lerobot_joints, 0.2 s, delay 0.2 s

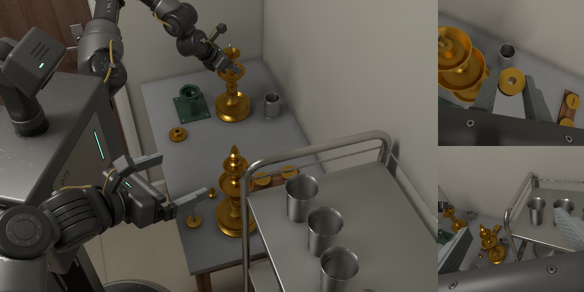R joints 115 47 -50 144 -64 1 -31, 392 -89 1433, 51 79 -35, 85 -53 5, 110. L joints 49 115 -79 129 -31 -39 -43, 312 670 1059, 50 47 -73, 68 -73 0, 31. Torso joints 827. Base. Camera 626 -594 2112, -20 64 -74, 97 24 -5
{"right_j1.pos": 115.1, "right_j2.pos": 47.3, "right_j3.pos": -50.2, "right_j4.pos": 143.7, "right_j5.pos": -63.9, "right_j6.pos": 0.9, "right_j7.pos": -31.3, "right_grip.pos": 100, "left_j1.pos": 49.1, "left_j2.pos": 114.5, "left_j3.pos": -79.5, "left_j4.pos": 129.3, "left_j5.pos": -30.7, "left_j6.pos": -39.4, "left_j7.pos": -42.9, "left_grip.pos": 28, "t1.pos": 826.9, "forward.pos": 0.0, "left.pos": 0.0, "turn_left.pos": 0.0}

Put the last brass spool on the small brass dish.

{"right_j1.pos": 115.0, "right_j2.pos": 47.2, "right_j3.pos": -50.3, "right_j4.pos": 143.9, "right_j5.pos": -63.9, "right_j6.pos": 0.6, "right_j7.pos": -31.2, "right_grip.pos": 100, "left_j1.pos": 47.8, "left_j2.pos": 120.2, "left_j3.pos": -65.2, "left_j4.pos": 123.6, "left_j5.pos": -46.4, "left_j6.pos": -28.4, "left_j7.pos": -32.2, "left_grip.pos": 0, "t1.pos": 828.4, "forward.pos": 0.0, "left.pos": 0.0, "turn_left.pos": 0.0}
